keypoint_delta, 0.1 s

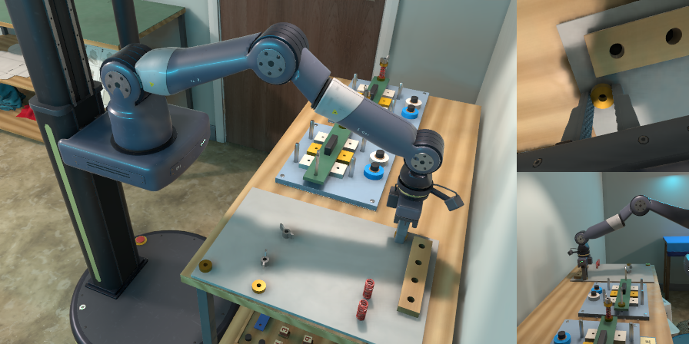R 324 730 709, 0 100 -1, -36 0 -93, 25. Base. Camera 1531, 0 62 79, 100 -1 0

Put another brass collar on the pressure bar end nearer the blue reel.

R499483501491500477509500523 B500500500
